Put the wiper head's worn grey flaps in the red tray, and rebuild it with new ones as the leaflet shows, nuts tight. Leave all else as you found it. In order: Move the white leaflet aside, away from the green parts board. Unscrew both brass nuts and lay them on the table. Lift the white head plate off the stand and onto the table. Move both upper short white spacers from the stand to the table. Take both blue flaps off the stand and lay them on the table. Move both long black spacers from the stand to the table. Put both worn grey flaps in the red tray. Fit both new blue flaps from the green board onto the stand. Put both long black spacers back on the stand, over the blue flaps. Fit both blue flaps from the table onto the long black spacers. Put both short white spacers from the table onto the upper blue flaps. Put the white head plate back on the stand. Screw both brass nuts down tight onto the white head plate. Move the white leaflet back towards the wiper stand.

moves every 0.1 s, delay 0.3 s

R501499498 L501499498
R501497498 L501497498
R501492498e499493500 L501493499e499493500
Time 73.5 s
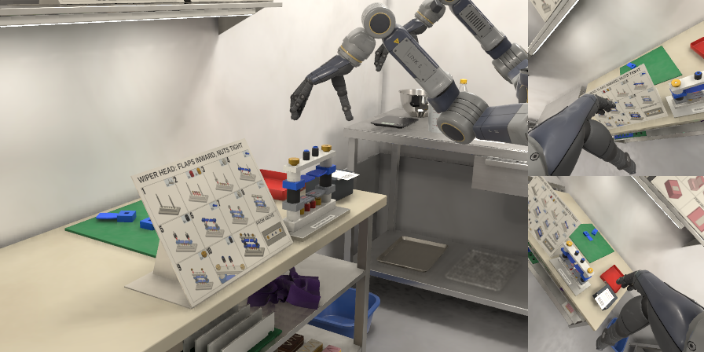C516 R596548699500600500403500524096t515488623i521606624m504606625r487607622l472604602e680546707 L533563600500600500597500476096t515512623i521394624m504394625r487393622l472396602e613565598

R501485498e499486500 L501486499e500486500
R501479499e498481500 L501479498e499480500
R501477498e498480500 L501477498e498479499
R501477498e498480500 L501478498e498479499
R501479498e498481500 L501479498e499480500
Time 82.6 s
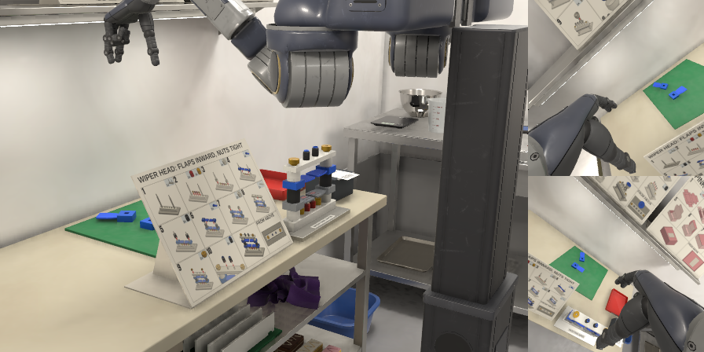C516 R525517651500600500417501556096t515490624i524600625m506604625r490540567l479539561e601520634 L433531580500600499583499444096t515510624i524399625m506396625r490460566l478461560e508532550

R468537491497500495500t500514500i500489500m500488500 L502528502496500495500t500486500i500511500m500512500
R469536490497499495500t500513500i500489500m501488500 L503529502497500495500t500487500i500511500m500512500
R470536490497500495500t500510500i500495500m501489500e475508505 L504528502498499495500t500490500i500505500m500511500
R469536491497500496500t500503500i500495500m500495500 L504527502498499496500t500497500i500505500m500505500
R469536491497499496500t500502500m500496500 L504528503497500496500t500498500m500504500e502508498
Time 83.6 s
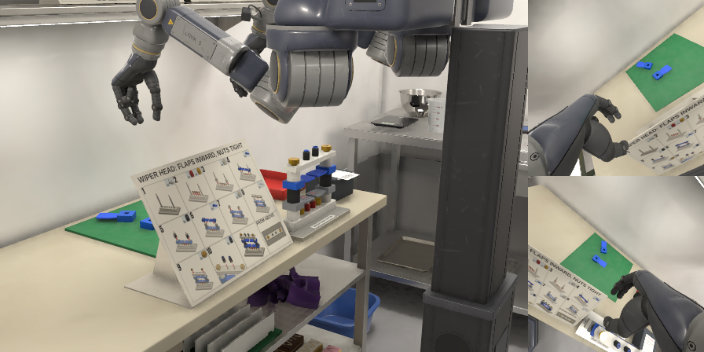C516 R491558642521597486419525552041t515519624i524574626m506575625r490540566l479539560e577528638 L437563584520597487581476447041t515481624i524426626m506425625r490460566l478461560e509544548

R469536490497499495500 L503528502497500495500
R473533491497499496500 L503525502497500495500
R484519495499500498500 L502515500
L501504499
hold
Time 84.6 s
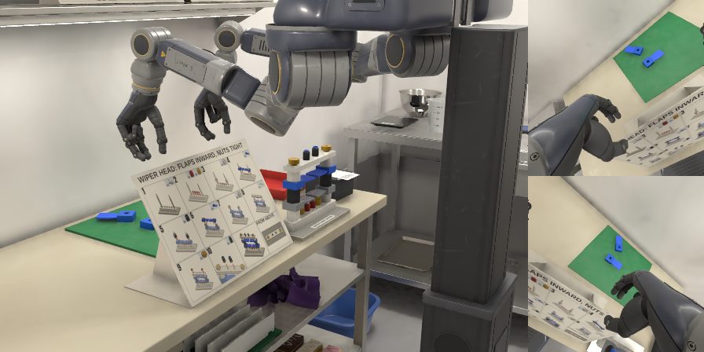C516 R472581637531593480422537550040t515520624i524574625m506574625r490540566l478539560e554537634 L439581587532593480578463450040t515480624i524425625m507425625r490460566l479461560e506549546

hold
hold
hold
hold
R505507498 L505508498500499500500
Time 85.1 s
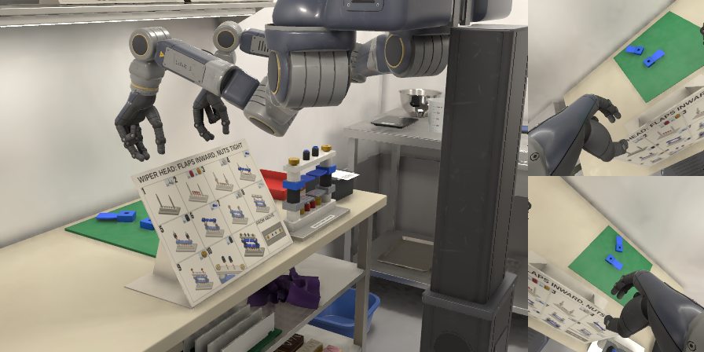C516 R471581637531593480422537550040t515520624i524574625m506574625r490540566l478539560e553538634 L439582586532593480578463450040t515480624i524425625m507425625r490460566l479461560e506549546

R510516497 L510516498e510508499
R512519496500499500500 L512518496
R511517495 L511517494
R510516493 L509517492
R508515492 L508516492
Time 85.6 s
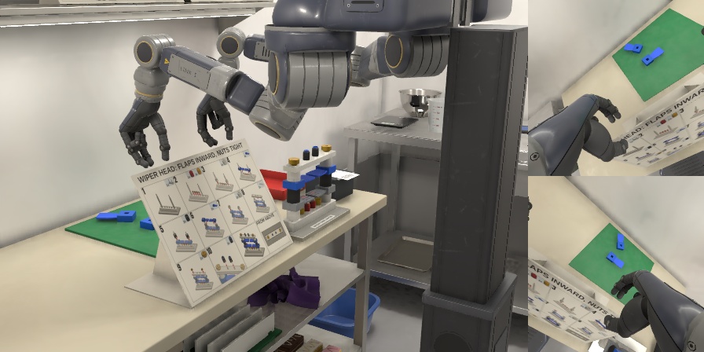C516 R474586636531593480422537550040t515520624i524574625m506574625r490540566l478539560e556540634 L442586586532593480578462450040t515480624i524425625m507425625r490460566l479461560e508552546

R504509495 L505510495
hold
hold
hold
R501499498
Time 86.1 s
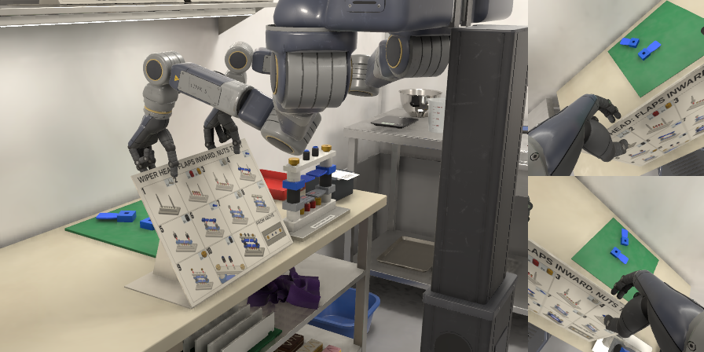C516 R478594634532593480421537549040t515520624i524574625m506574625r490540566l478539560e560546634 L445594584532593480578463450040t515480624i524425625m507425625r490460566l479461560e514558543

hold
L501499498
L502499498
hold
hold
hold
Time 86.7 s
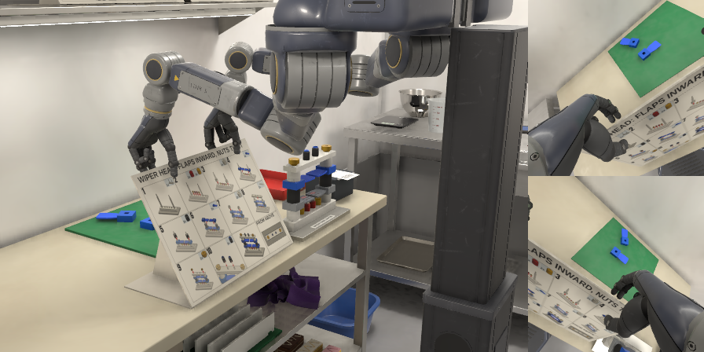C516 R478594634532593480421537549040t515520624i524574625m506574625r490540566l478539560e560546634 L445594584532593480578463451040t515480624i524425625m507425625r490460566l479461560e514558543

Rt500505500i500495500m500495500 Lt500495500i500505500m500505500
hold
Ri500495500 Li500505500
Rt500503500i500495500m500495500 Lt500496500i500505500m500505500
Rt500503500i500495500m500495500 Li500505500m500505500
Rt500503500i500495500 Lt500497500i500505500
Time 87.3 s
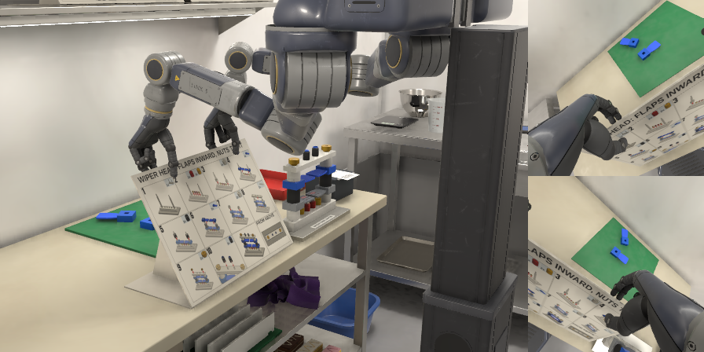C516 R478594634532593480421537549032t515524624i524570625m506570625r490540566l478539560e560546634 L446594584532593480578463451032t515477624i524430625m507430625r490460566l479461560e514558543

Rt500503500i500495500m500495500 Lt500497500i500505500m500505500
Rt500503500i500495500m500495500 Lt500497500i500505500m500505500
Rt500503500i500495500m500495500 Lt500496500i500505500m500505500
Rt500504500i500495500m500495500 Lt499496500i500505500m500505500
Rt499504500i500495500m500495500 Lt499496500i500505500m500505500
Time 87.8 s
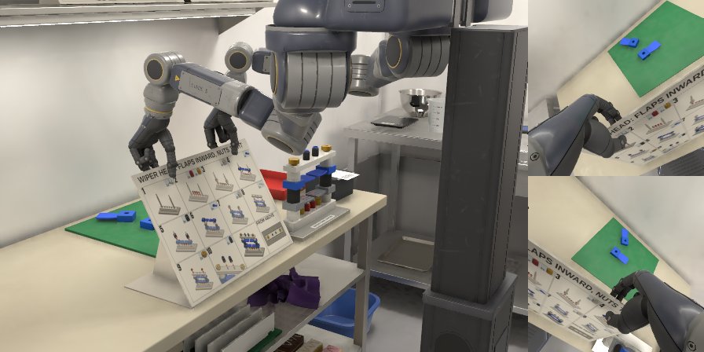C516 R478594634532593480421537549021t515527624i524563625m506563625r490540566l478539560e560546634 L446594584532593480578463451021t515472624i524437625m507436625r490460566l479461560e514558543

Rt499504500i500495500m500495500 Lt500496500i500505500m500505500
Rt500504500i500495500m500495500 Lt500496500i500506500m500505500
Rt500504500i500494500m500495500 Lt500496500i500506500m500505500
Rt500504500m500495500 Lt500496500m500505500
Rt500504500m500497500 Lt500496500
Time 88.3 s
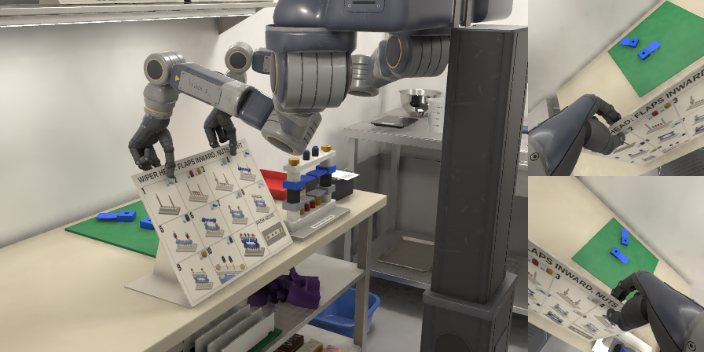C516 R478594634532593480421537549008t515533624i524556626m506556625r490540566l478539560e560546634 L446594584532593480578463451007t515467624i524444626m507444625r490460566l479461560e514558543

R505496495501500502500t500501500m500499500 L505496495501500502500t500499500i500502499m499501500
R514491490503500505500t501506498i499496498m500498498r500500499l501500499e519501503 L514491490503500506500t501494498i499505498m499503498r500500499l500500499
R521488486505500508500t501511496i498493497m499495497r500500497l501500497e528503503 L521488486505500508500t501489496i498507497m499505497r500500497l501500497
R524487484506500509500t501514495i498492497m499493496e532504502 L524487484506500509500t501485495i498508497m499507496
R523488484506500509500r500500497 L524488484506500509500t501486495r500500497
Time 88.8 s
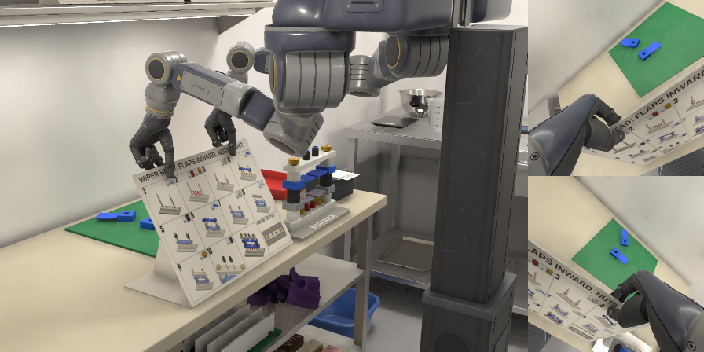C516 R479593633530594481420535549001t515536625i524552626m507552626r490540566l478539560e562546634 L447593583530594481579465450001t515464625i524448626m506448626r490460566l478461560e515559543

R522490485505500509500i498492497r500500497l501500498 L522490485505500509500r500500497l501500497
R519490486505500508500l501501498 L519490486505500508500i497508497
R516488488504500506500r500500497l501501498 L516488488504500506500r500500497
R510484489503500504500r500500497l500500498 L510485489503500504500r500499497l500500498e511501495
R502481491501500502500 L502482490
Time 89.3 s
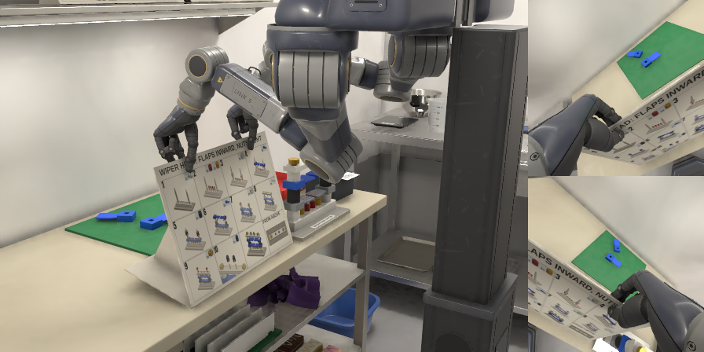C516 R490587627514599491416517552000t515537624i524550626m506551625r490540562l479539556e580549634 L458587576514599491584483448000t515462624i525449625m505449625r490460562l479461557e532569535

R494483487r500501497l500500498 L494483487r500499497l500499498
R486489478e476490505 L486489478
R481495470e469492504 L480495470
R479497467r500501499l500501499e467495502 L479498467r500499499l500499499
R480498466e464495499 L479499466
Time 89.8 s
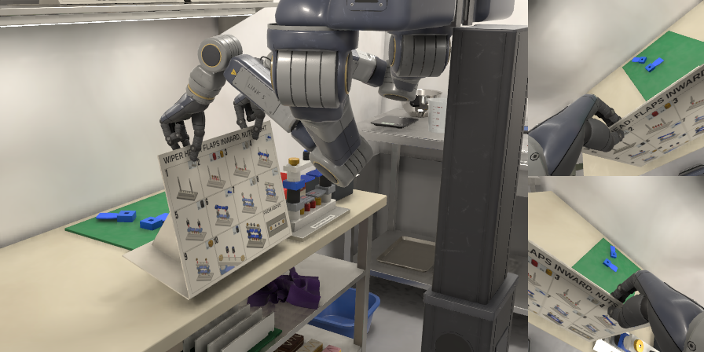C516 R492579620507600495416509553000t515537624i524550625m506551625r490540558l479540553e583549634 L460579570507600496585492447000t515462624i524449626m505449625r490459558l479460553e536570533

R480499466 L480498466
R480499466r500501499l500501499 L480499466r500499499l500499499
R480499467 L480499466e478498504
R479499466 L479499466e477496505
R479499466 L479499466e475496504
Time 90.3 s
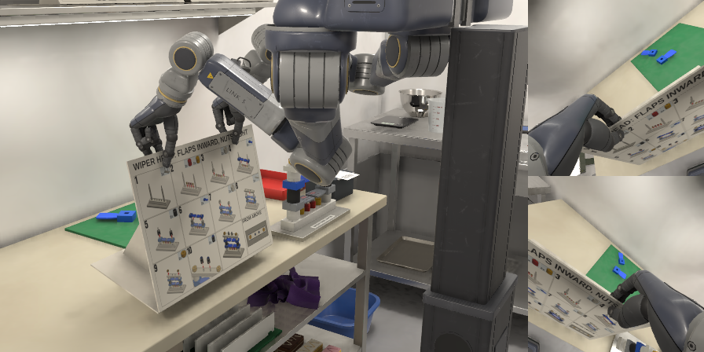C516 R480578603508600495416509553000t515537624i524550625m506551625r490542557l478541552e564545634 L448578552508600496584491447000t515462624i524449626m505449625r490458557l478459552e527570535

R479499466 L479499466e472496502
R479499466 L479499466e471496501
R480499466 L479499466e470495501
R480498466 L479499466e468495499
R480498467 L480499467e468495497
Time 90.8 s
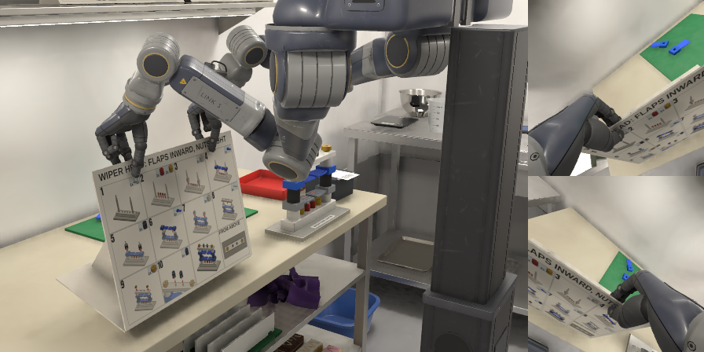C516 R468578585508600495416509553000t515537624i524550625m506551625r490542556l478542551e543544628 L437578534508600496584491447000t515462624i524449626m505449625r490458556l478458551e514569537

R480499467 L480499467e468494495
R480500467 L480500467e468494493
R480500468 L480501467e469495491
R484504473 L484504473e476498490
R490511481 L489511481e488503492
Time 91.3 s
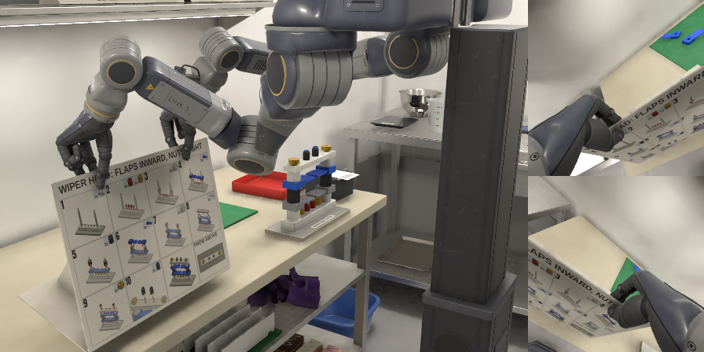C516 R456578567508600495416509553000t515537624i524550625m506551625r490542556l478542551e525541616 L425578516508600496584491447000t515462624i524449626m505449625r490458556l478458551e497566535

R494516491500500500500 L493515491499500500500
R495516500499500499500 L495515500498500499500
R493513507497500497500 L492512506497500497500
R488509511496500494500 L487508510496500495500
R484506512495500493500 L484506511495500494500
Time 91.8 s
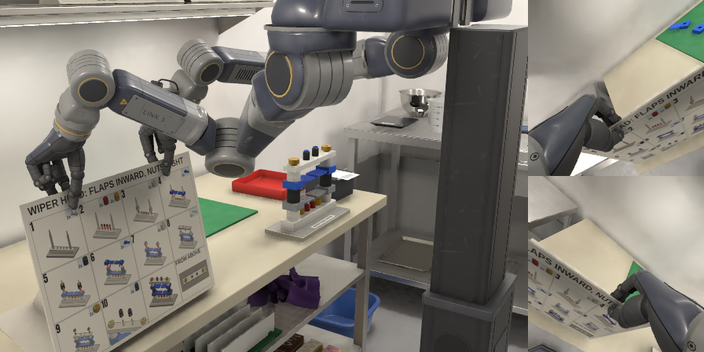C516 R448584556508600495416510553000t515537624i524550625m506551625r490542556l478542551e516541605 L417584505509600495584490447000t515462624i524449626m505449625r490458556l478458551e486566531

R483507511495500493500 L483507511495500493500t500487495i498509497m500506497r499499500
R483508511496500493500 L483508510496500493500
R484509511496500493500e491494489 L484508510496500493500
R485509511495500493500 L485509510495500493500
R484509511495500493500 L484509511495500493500
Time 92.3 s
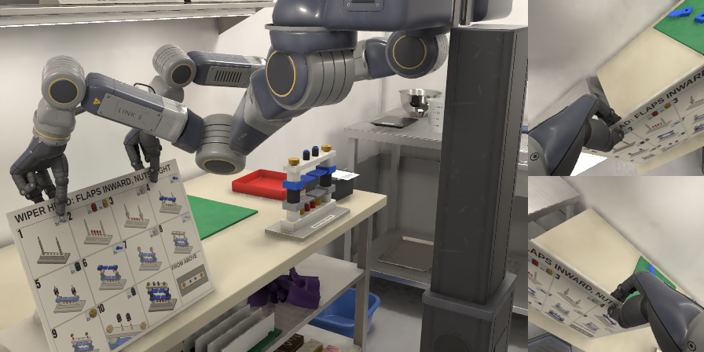C516 R440589561520597487418524552000t515537624i524550625m506551625r490542556l478542551e515543603 L409589511520597487582476448000t515462624i524450626m506449625r490457556l478458551e482564530

R489507508497500495500 L488506508497500495500
R496502504499500498500t501514495m500495498r499501500 L496502503
R501499501
L503498500500500501500
hold
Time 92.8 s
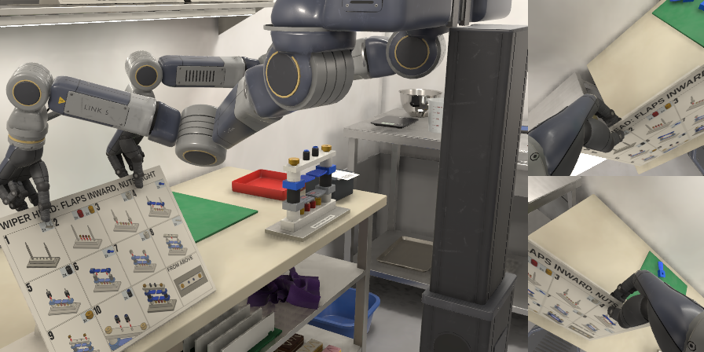C516 R432594566532593480422538550000t515537624i524550625m506551625r490542556l478542551e510541595 L401594516532593480578462451000t515463624i525451626m506450625r490457556l478458551e474559527

hold
L501499501
R503500502 L501499502
R504499503 L502499503
hold
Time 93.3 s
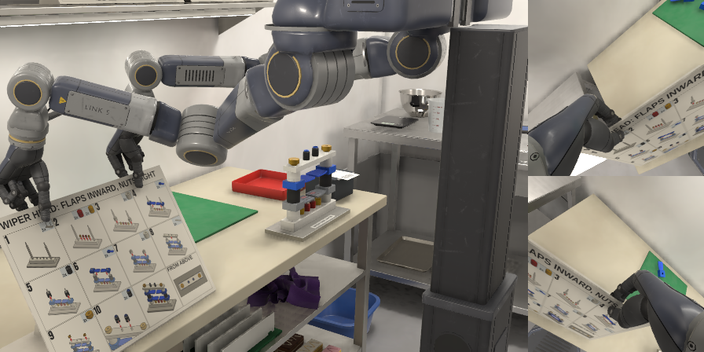C516 R433593566532593480422538550000t515537624i524550625m507551625r490543556l478542551e510541595 L401593516532593480579463451000t515463624i525451625m506450625r490457556l478458551e474559527

hold
hold
hold
Rt501508497i498495498m499497498 Lt500491497i498505498m500503499
Rt500501500i500499500m500499500 Lt500498500i500501500m500501500
Rt500499500i500501500m500501500 Lt500501500i500499500m500499500
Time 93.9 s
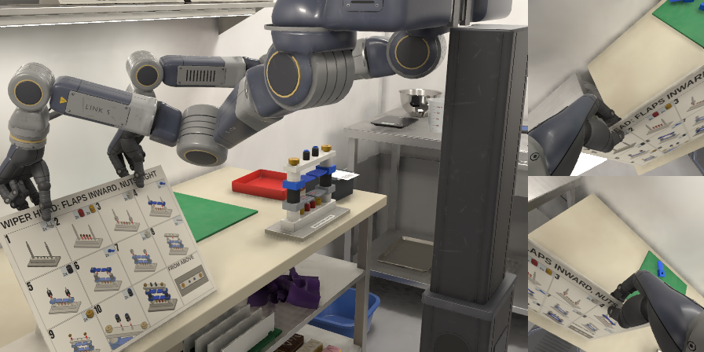C516 R433593567532593480422538550000t515537624i524550625m507551625r490543556l478542551e510541596 L401594517531593480579463451000t515463624i525451625m506450625r490457556l478458551e475559527

Rt500498500i500503500m500503500 Lt500502500i500497501m500497500
Rt500497500i501507501m500504500 Lt500503500i500495501m500496500
Rt500494500i501510500m500509500r500499501l500499501 Lt500505499i501491500m500491500r500501501l500501501
Rt500485500i501523499m500517500r500500503 Lt500513500i500480500m500484500r500500503
Rt500485500m500518500r500499504l501498505 Lt500515500i500480500m500482500r500502506l501502505
Rt500491500i499514499r500499503l501499503 Lt500509500i499484499r500501504l501501503
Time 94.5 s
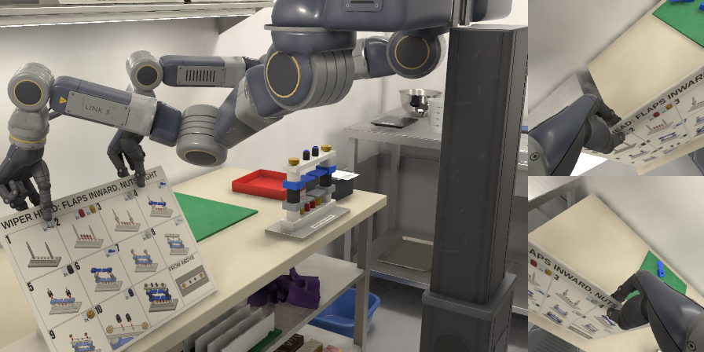C516 R433593567532593480422538550005t515534624i524552626m507554625r490543556l478542551e510541596 L401594516531593480579463451004t515467625i524449626m506446625r490457556l478458551e475559527

Rt500498500r501497504l501499506 Lt500503500r501503504l501501506
Rr500498504 Lr501502503
Rl500499504 Lr500501504l500501504
R500495501r500500502l500500502 L500495501l500500502
R494485504r500500502 L494485504e490486501
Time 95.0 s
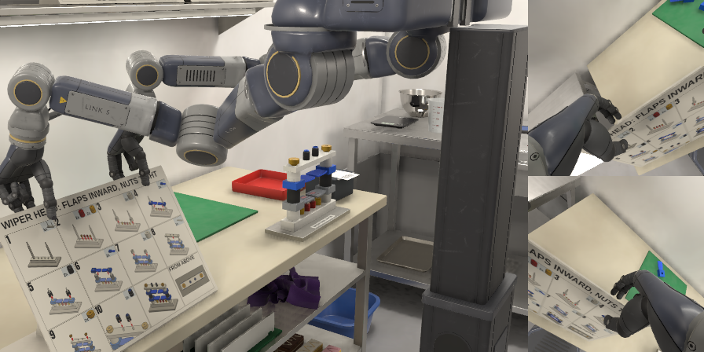C516 R433593567532593480422538550039t515520624i524573625m507573625r490540562l479540557e510541596 L401594516531593480579463451038t515480624i524427625m506427625r490460562l479460557e475559527

R489476507 L489476506e485478501
R488473508 L488473507
R489473507 L488473507500501500500
R489473507 L488473508
R491477507500500501500 L490477506500500500500
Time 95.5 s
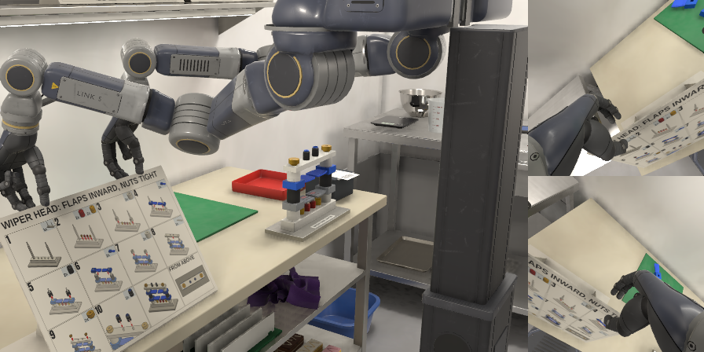C516 R429586569532593480422538550038t515520624i524573625m507574625r490540565l478539559e509537594 L397586518531593480579463451038t515480624i524427625m506427625r490460565l478461560e471554528

R496488503 L496487503
R501497501
hold
hold
hold
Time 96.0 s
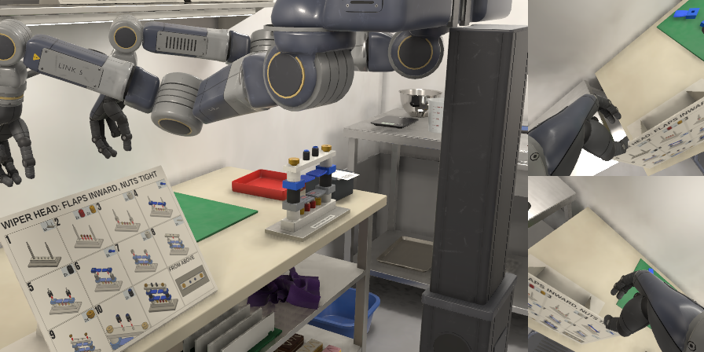C516 R424576572532593480422537550038t515520624i524573625m507574625r490540565l478539559e505529588 L392576521532593480578462450038t515480624i524427625m506427625r490460565l478461560e465545526

hold
hold
L503499500
hold
R503499500
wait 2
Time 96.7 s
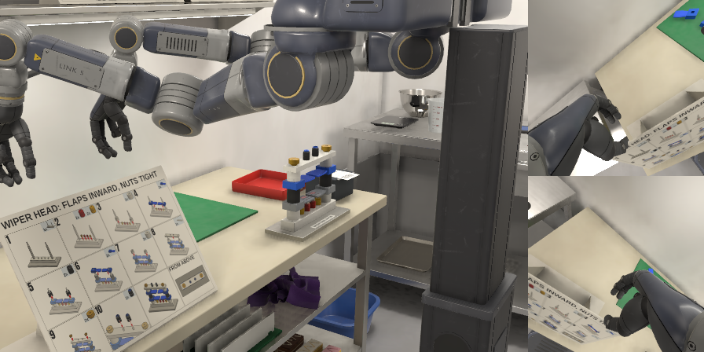C516 R424576572531593480422537550038t515520624i524573625m507574625r490540565l478539559e505529588 L392576521532593480578462450038t515480624i524427625m506427625r490460565l478461560e465545526

L502494500
L502487500
L502488500
hold
hold
hold
